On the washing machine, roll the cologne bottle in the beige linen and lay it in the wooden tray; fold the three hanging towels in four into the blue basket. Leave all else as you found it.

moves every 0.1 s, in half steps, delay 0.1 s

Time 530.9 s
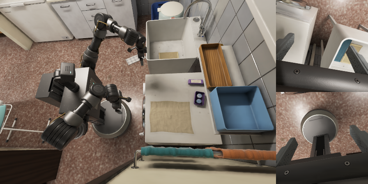C565 R446708320500600500503500400110e407624265 L483717422500600500498500600110e426643449

hold
E491498
E467494
E434488
E400482
E375478
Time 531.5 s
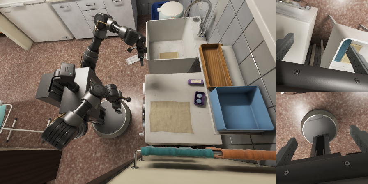C565 R446708320500600500503500400110e407624265 L483717422500600500498500600110e426643449

E365476
E370477
E392480
E426487
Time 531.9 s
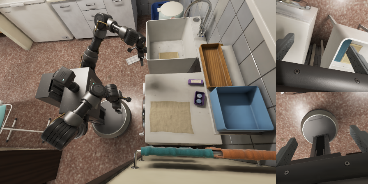C565 R446708320500600500503500400110e407624265 L483717422500600500498500600110e426643449

hold
hold
hold
hold
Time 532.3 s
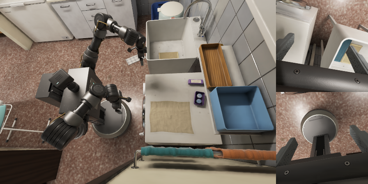C565 R446708320500600500503500400110e407624265 L483717422500600500498500600110e426643449

hold
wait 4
Re504494499 Le503496503
hold
R500502500e511486498 L500502500e505492509
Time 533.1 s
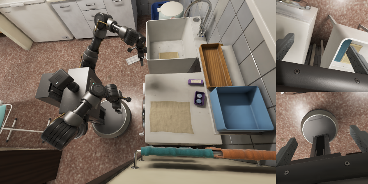C565 R446707320500600500503500400110e407624265 L483717422500600500497500600110e426643449

Re514484498 Le506490510
Re517480498 Le508486512
Re517480498 Le508488512
Re518478500 Le509486513
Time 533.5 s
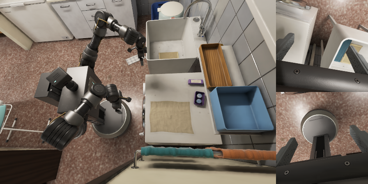C565 R446708320500600500503500400110e409621265 L483717422500600500497500600110e427641450

Re520476501 Le511484512
Re523474501 Le512482513
Re524472503 Le512480513
Re525468504 Le512478513
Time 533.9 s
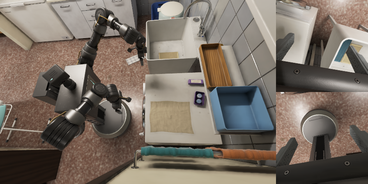C565 R446708320500600500503500400110e413617265 L483717422500600500498500600110e429638453

Re529468506 Le515478514
Re529468506 Le515478514
Re531468508 Le516478512
Re531470510 Le515478511
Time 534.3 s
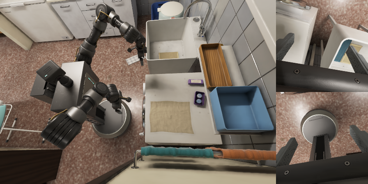C565 R446708320500600500503500400110e418611266 L483717422500600500497500600110e431634455

Re531470510 Le515478508
Re531472510 Le515478508
Re532472512 Le515480508
Re533474513 Le515478508
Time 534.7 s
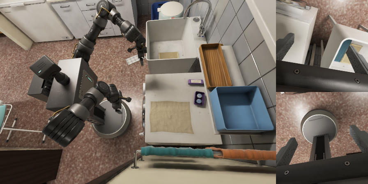C565 R446708320500600500503500400110e424605268 L483717422500600500498500600110e434629457

Re533474513 Le517478507
Re533476513 Le515478505
Re532476515 Le515480505
R500500500e532478515 Le515480505
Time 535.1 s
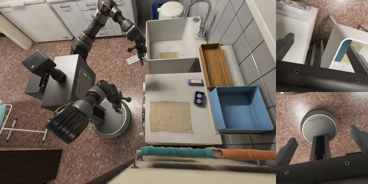C565 R446708320500600500503500400110e430600270 L483717422500600500498500600110e437625458

Re532478518 Le514480504
Re532480518 Le515480502
Re533480516 Le515482502
Re533482516 Le515480502
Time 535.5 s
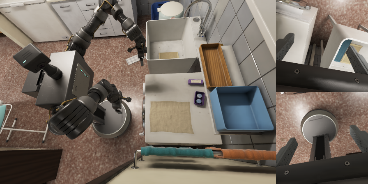C565 R446708320500600500503500400110e436595274 L483717422500600500497500600110e440621459

Re532482518 Le514480501
Re530484516 Le514480501
Re529486515 Le514482501
R500498500e525488513 Le511486501
